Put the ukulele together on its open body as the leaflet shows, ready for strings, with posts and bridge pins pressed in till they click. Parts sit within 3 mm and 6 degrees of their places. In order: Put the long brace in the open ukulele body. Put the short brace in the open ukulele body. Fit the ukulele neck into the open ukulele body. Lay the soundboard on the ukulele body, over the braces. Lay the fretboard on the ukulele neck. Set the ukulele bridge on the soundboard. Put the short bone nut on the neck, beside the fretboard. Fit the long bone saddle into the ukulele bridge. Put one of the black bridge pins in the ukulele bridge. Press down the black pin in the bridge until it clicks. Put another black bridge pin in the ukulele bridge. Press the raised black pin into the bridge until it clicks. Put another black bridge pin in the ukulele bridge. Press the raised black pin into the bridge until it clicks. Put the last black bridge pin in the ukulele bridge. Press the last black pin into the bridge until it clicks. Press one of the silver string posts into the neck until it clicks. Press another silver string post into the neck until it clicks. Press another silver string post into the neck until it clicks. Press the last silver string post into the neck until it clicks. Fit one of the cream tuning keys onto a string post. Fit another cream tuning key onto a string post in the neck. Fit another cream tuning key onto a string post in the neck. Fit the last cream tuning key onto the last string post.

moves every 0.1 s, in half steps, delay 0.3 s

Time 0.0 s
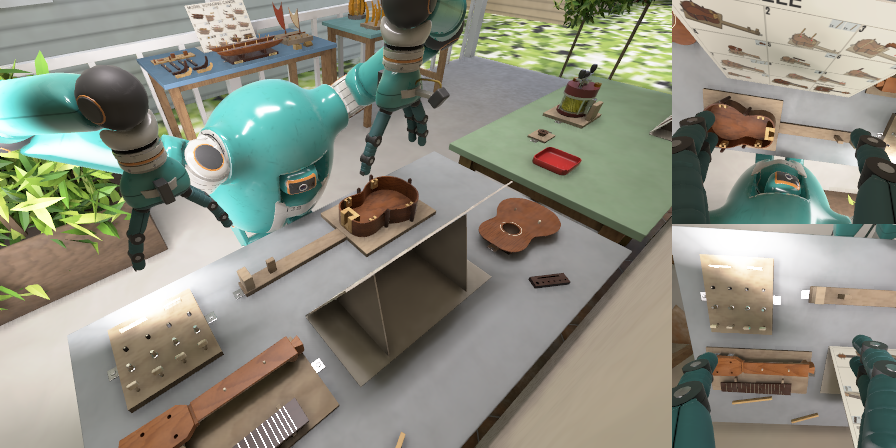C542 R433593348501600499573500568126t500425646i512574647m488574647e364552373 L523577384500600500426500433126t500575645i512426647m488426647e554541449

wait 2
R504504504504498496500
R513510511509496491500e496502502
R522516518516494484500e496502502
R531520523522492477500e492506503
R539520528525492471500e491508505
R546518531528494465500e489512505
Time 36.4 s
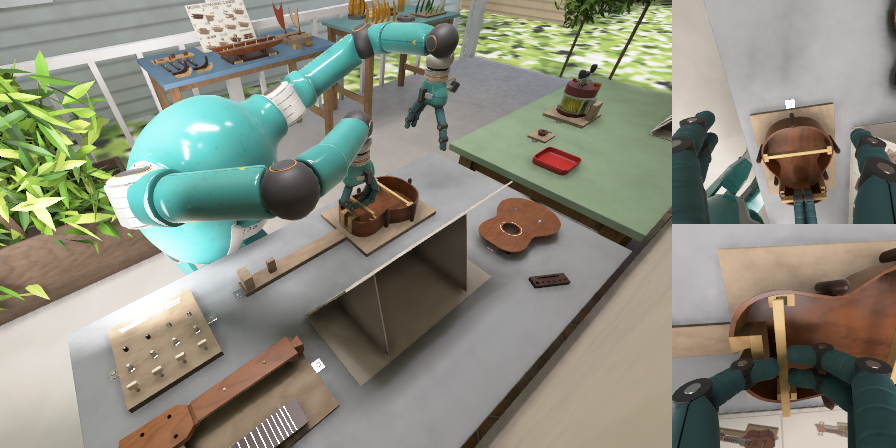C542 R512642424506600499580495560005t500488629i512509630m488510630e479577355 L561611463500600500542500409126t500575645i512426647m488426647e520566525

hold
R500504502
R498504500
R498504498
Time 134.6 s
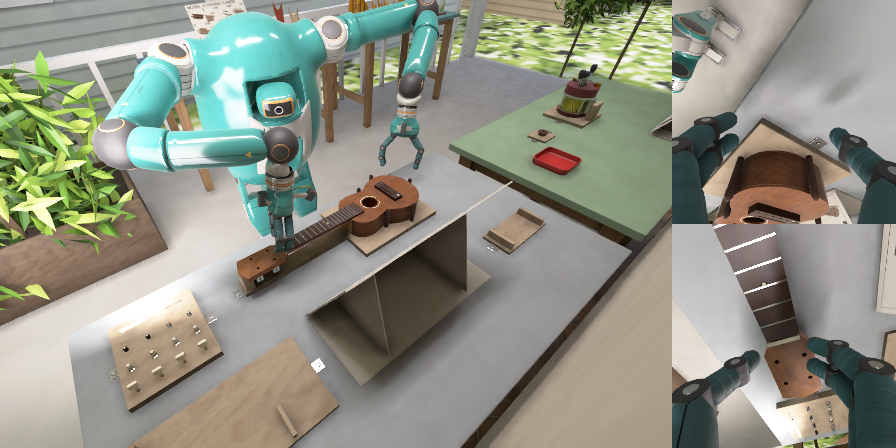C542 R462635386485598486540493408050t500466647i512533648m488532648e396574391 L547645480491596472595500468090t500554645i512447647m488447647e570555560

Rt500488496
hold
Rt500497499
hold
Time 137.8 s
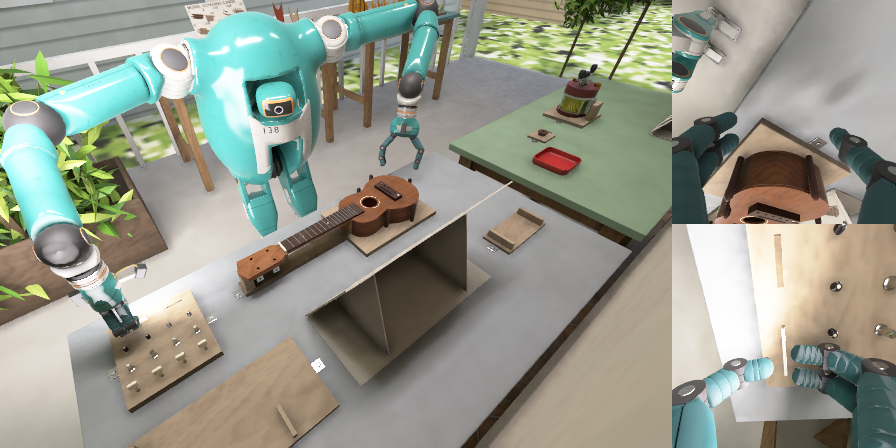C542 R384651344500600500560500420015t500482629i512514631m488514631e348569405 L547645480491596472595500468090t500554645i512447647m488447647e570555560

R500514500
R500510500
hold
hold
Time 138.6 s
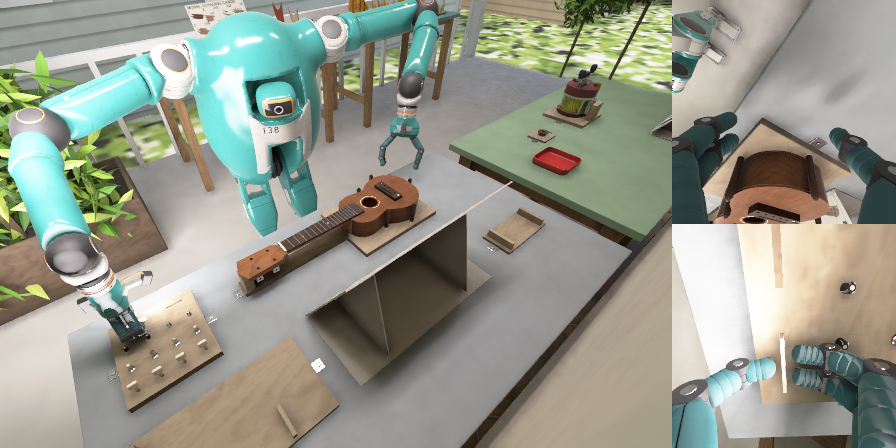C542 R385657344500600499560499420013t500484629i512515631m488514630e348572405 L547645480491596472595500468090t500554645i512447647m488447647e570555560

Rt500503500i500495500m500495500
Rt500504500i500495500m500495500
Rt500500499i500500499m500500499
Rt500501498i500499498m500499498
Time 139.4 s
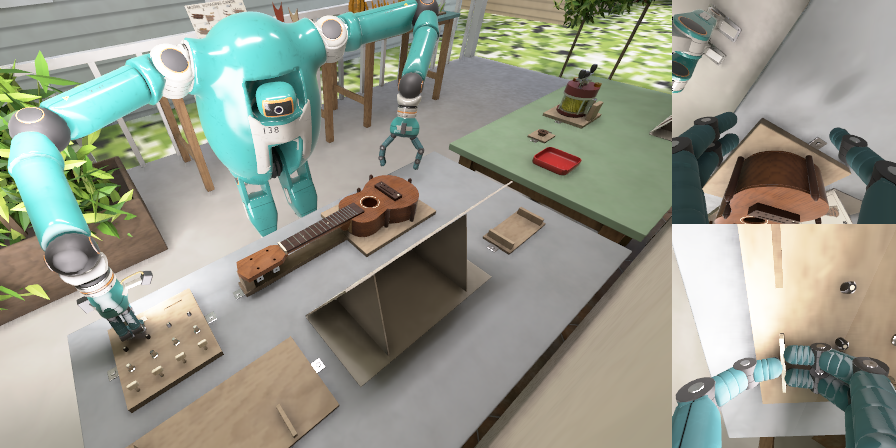C542 R384657344500600499560500420001t500490629i512508630m488507630e348572405 L547645480491596472595500468090t500554645i512447647m488447647e570555560

R502488502
R507474505500502500500
R524462513500508500500
R545456527500516500500
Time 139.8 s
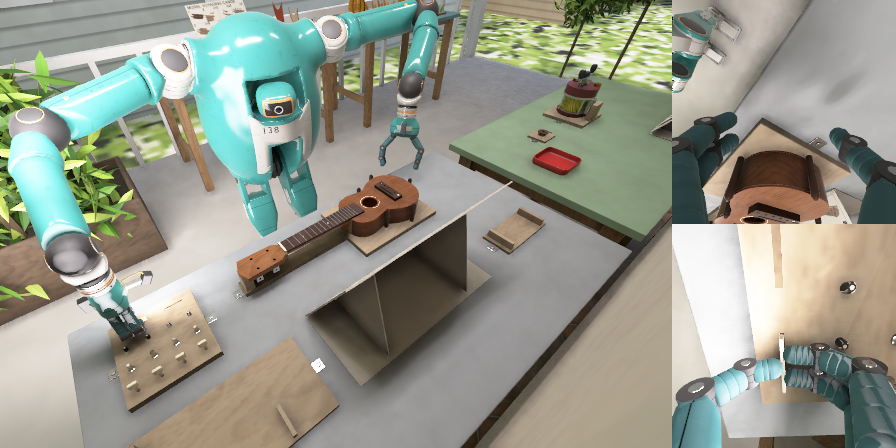C542 R385657344500600499560500420000t500490629i512507630m488507630e348572405 L547645480491596472595500468090t500554645i512447647m488447647e570555560

R569458542500524500500
R587462554502530500500e511480493
R598468561502534500500
R600472563500534500500
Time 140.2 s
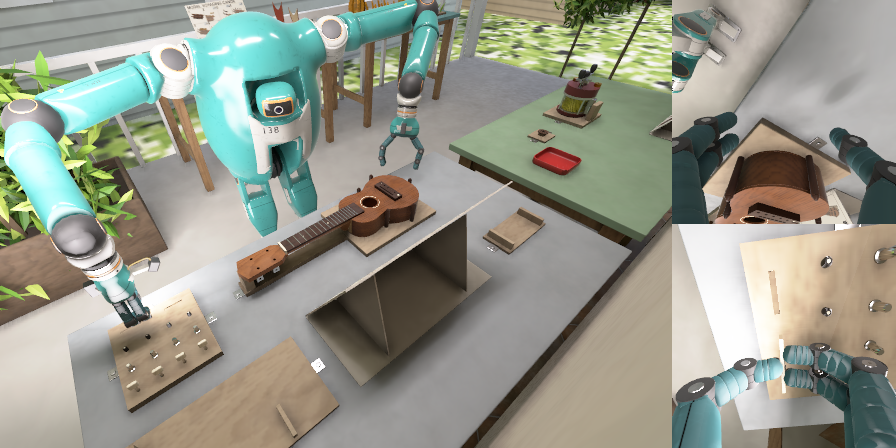C542 R392648349500600499553499415000t500490629i512507630m488507630e347568405 L547645480491596472595500468090t500554645i512447647m488447647e570555560

R602478565500534500500
R602478563502532500500
R602482563502530500500
R602484563500530500500e561512471
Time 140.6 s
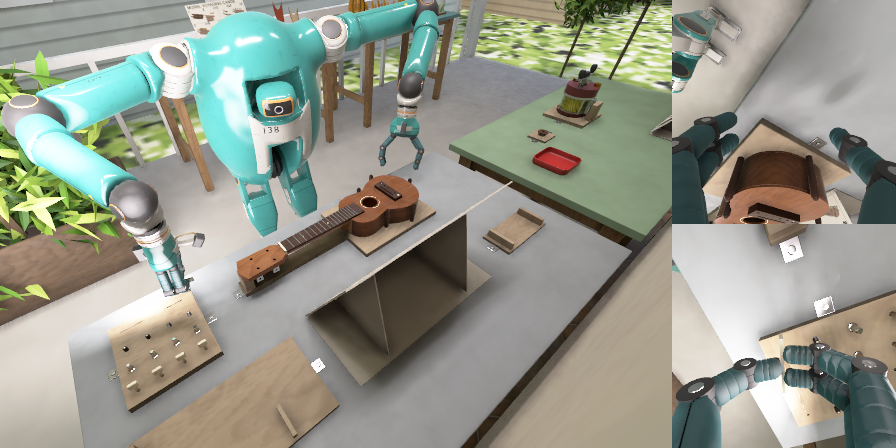C542 R413641362500600499531499405000t500490629i512507630m488507630e351566403 L547645480491596472595500468090t500554645i512447647m488447647e570555560

R602484565500530500500e569510472
R602484565502530500500
R602484563500528500500
R600488565500528500500
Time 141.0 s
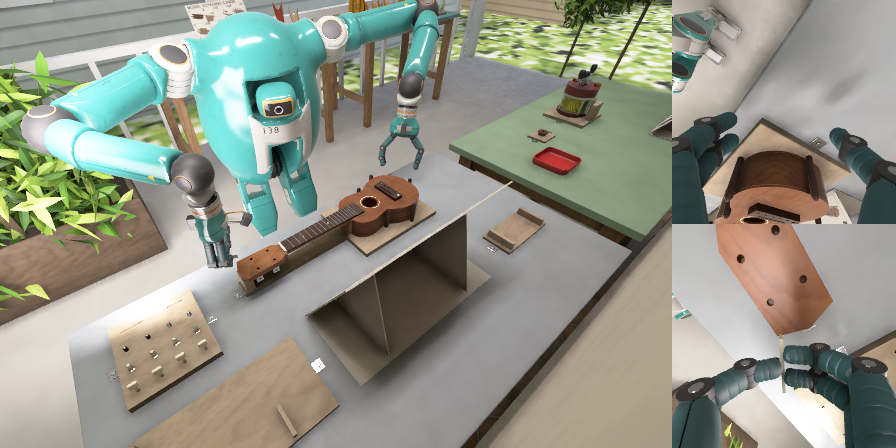C542 R435638377500600499508499400000t500490629i512507630m488507630e362569397 L547646480491596473595500468090t500554645i512447647m488447647e570555560

R600488565500528500500
R602488563500528500500
R602490563500528500500e607506500
R602490565500528498500e608502508
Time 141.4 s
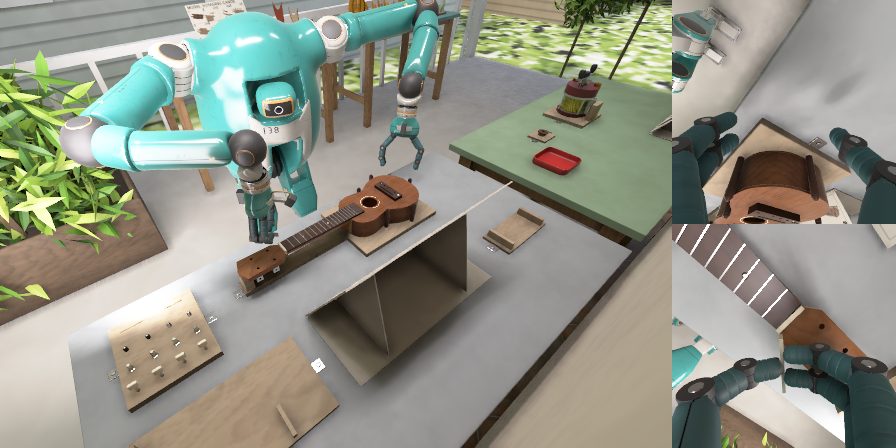C542 R458634391500600499486499401000t500490629i512507630m488507630e381573392 L547645480491596472595500468090t500554645i512447647m488447647e570555560

R602490565500528498500
R602492563500528500500
R602494565500528500500
R602494565500530498500
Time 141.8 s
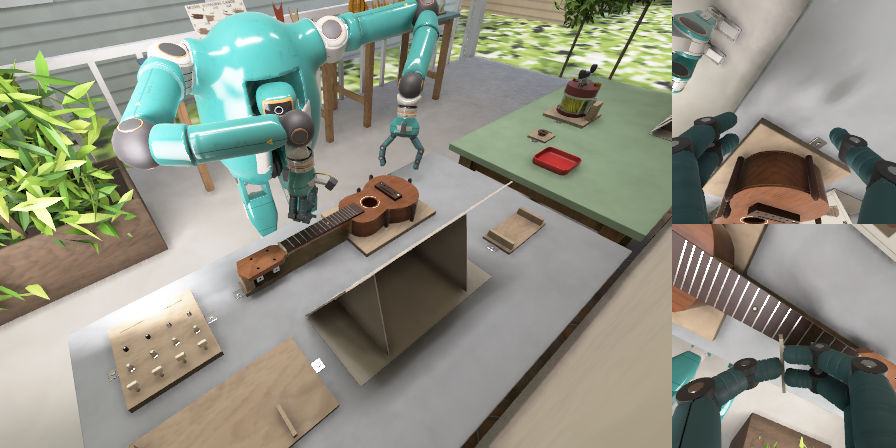C542 R480632405500600500466500406000t500490629i512507630m488507630e404574392 L547645480491596472595500468090t500554645i512447647m488447647e570555560

R602496565500532498500
R602500565500534498500e603492559
R600504563498534500500
R595508559498532500500
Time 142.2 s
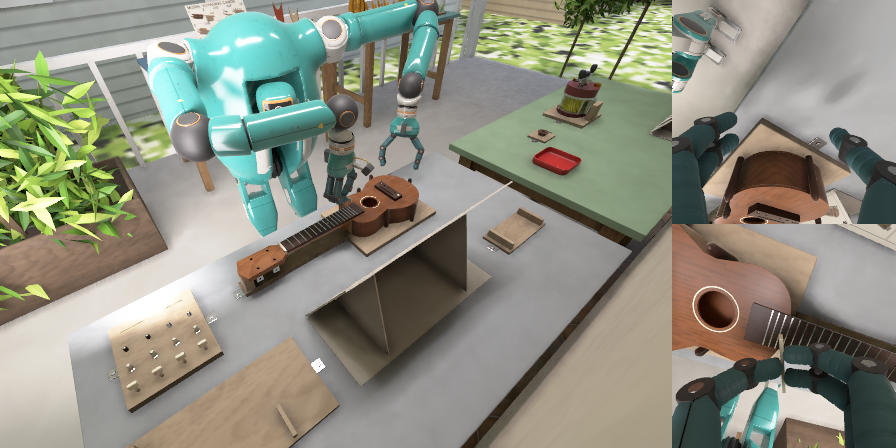C542 R503631419500600500445500416000t500490629i512507630m488507630e428576400 L547645480491596473595500468090t500554645i512447647m488447647e570555560

R580516551500528498500
R561522539500524496500
R539526524500516498500
R521522512
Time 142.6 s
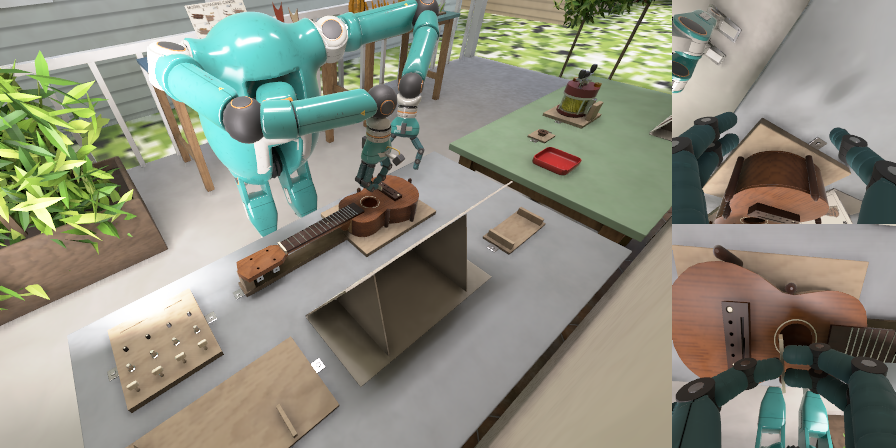C542 R525632433499600500426499432000t500490629i512507630m488507630e450575415 L547645480491596472595500468090t500554645i512447647m488447647e570555560

R511512505t500502500m500497498
R504504502500500498500
R500500500
hold
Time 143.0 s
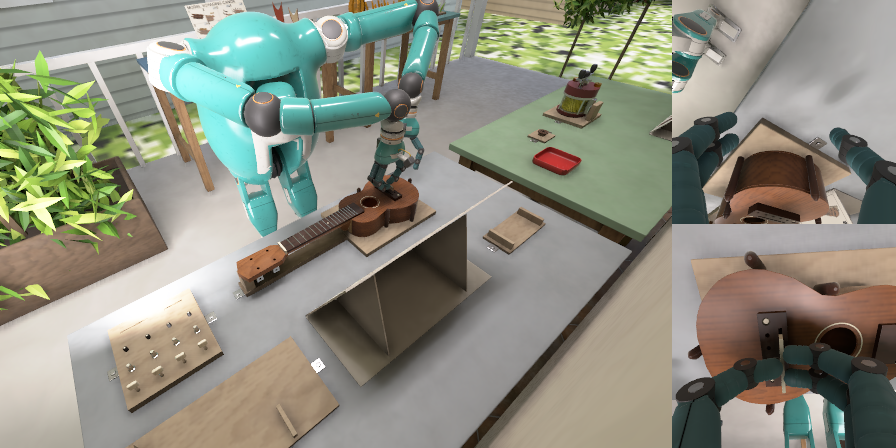C542 R532637438499600500420499440000t500490629i512507630m488507630e459577425 L547645480491596472595500468090t500554645i512447647m488447647e570555560

R498502500498500500500
R498508498494498501500
R498512498492496503500
R500510500494496503500
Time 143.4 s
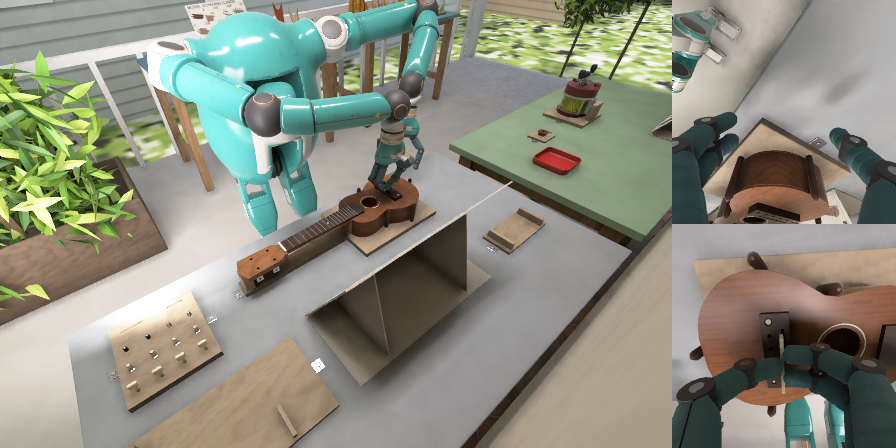C542 R532637438500600500420500440000t500490629i512507631m488507630e459577426 L547645480491596472595500468090t500554645i512447647m488447647e570555560

R500504500
R500504500
R500508500
R500510502
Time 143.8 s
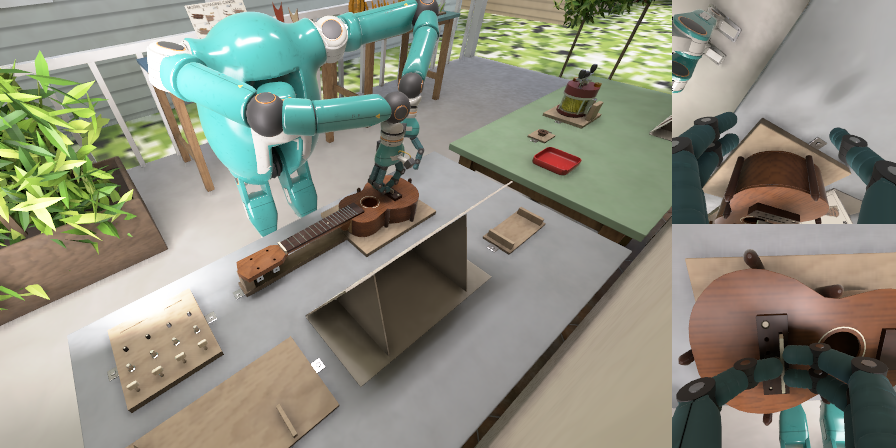C542 R532639438499600495421496438000t500490629i512507631m488507630e459577427 L547645480491596472595500468090t500554645i512447647m488447647e570555560

R500508500
R500504500
hold
hold
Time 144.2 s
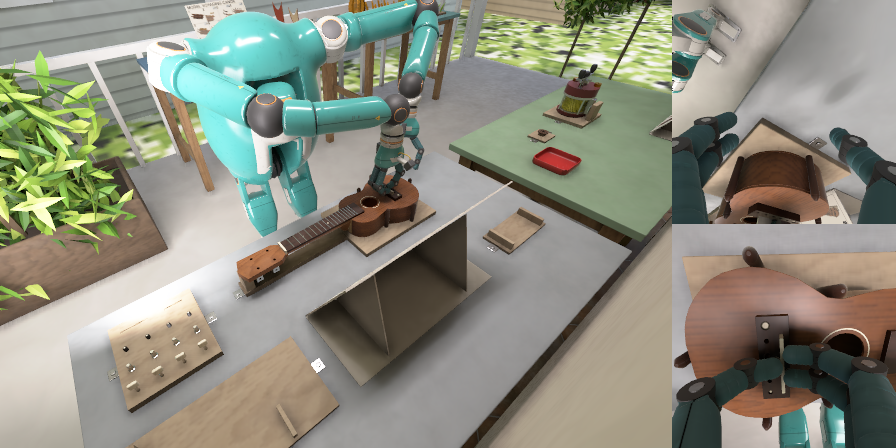C542 R532641438499600495421496438000t500490629i512507631m488507630e459578427 L547645480491596472595500468090t500554645i512447647m488447647e570555560

Rt500501499i500499499m500499499
Rt500500499i500499500m500499500
Rt500498500i500502500m500502500
Rt500497500i500503500m500503500
Rt500496500i500505500m500504500
Rt500496500m500504500
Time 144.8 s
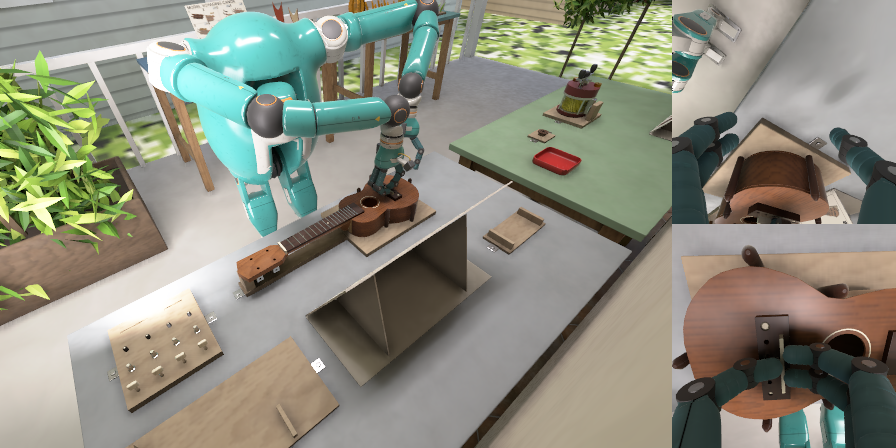C542 R532641438499600495421496438000t500490629i512507631m488507630e459578427 L547645480491596472595500468090t500554645i512447647m488447647e570555560

Ri500504500m500504500
hold
hold
Rt500501500m500501500
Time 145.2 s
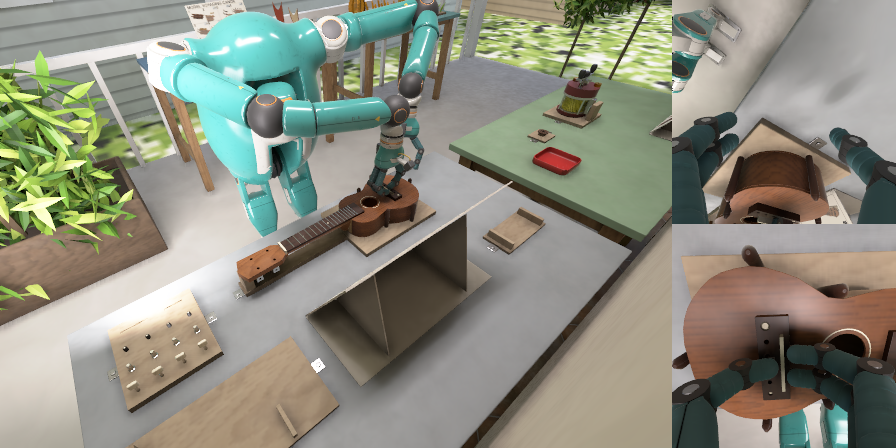C542 R532641438499600495421496438008t500486629i512511631m488510630e459578427 L547645480491596472595500468090t500554645i512447647m488447647e570555560

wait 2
R498486500t500499500i500501500m500501500
R496470496500498500500
R480460486500486500500
R463462472500474502500e466476452
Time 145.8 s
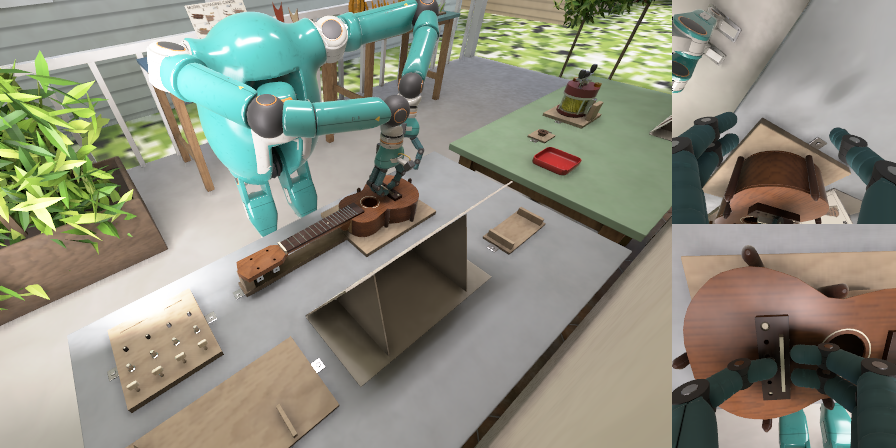C542 R532641438499600495421496438011t500485629i512514631m488513630e459578427 L547645480491596472595500468090t500554645i512447647m488447647e570555560

R438470453502458502500e444482432
R418480439502444504500e422490420
R405488430502438504500e410496422
R401496429502436504500e403500429
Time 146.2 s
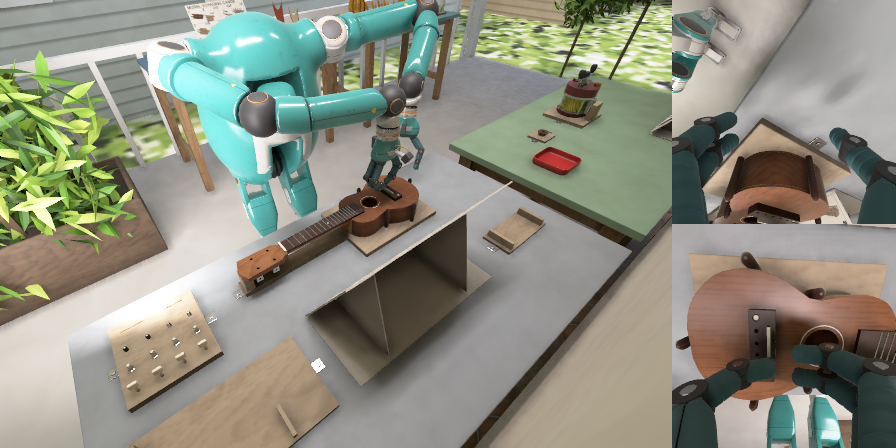C542 R528633435499600495428496431013t500484629i512515631m488514630e455574421 L547645480491596472595500468090t500554645i512447647m488447647e570555560

R401500427502438502500e398498439
R401504425502440504500e395498448
R401506425502442504500e394496458
R399508425502444502500e393496466
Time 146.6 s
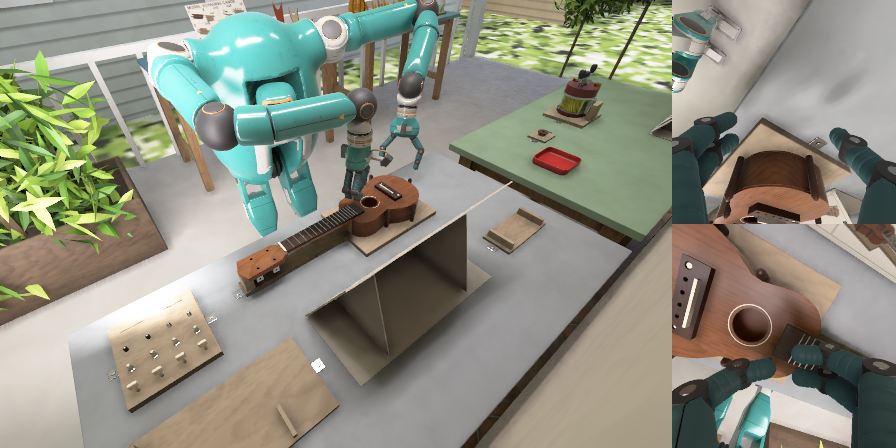C542 R508630420499600495466496406013t500484629i512515631m488514630e436573404 L547645480491596472595500468090t500554645i512447647m488447647e570555560

R399508425502446502500e392494474
R399510427502448502500e395494484
R401512427502448502500e398492492
R401510425502446502500
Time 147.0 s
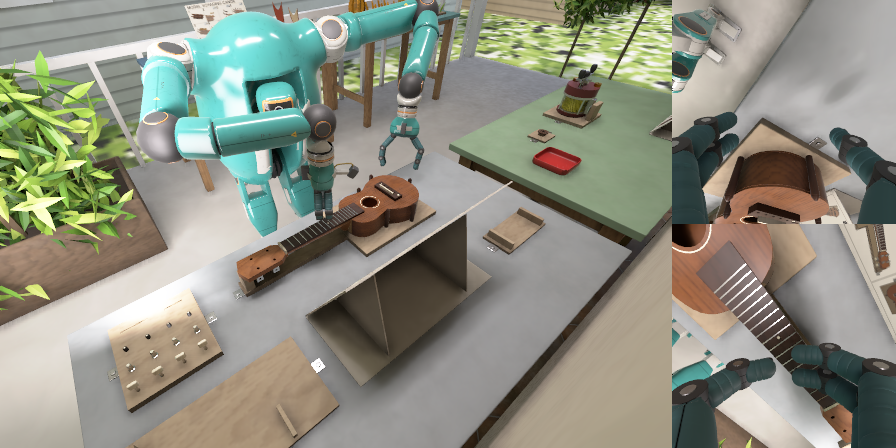C542 R486631403500600496510496401013t500484629i512515631m488514630e412572394 L547645480491596472595500468090t500554645i512447647m488447647e570555561

R399514425502444502500
R401514425500444502500
R401518425500444502500
R401520427500442500500
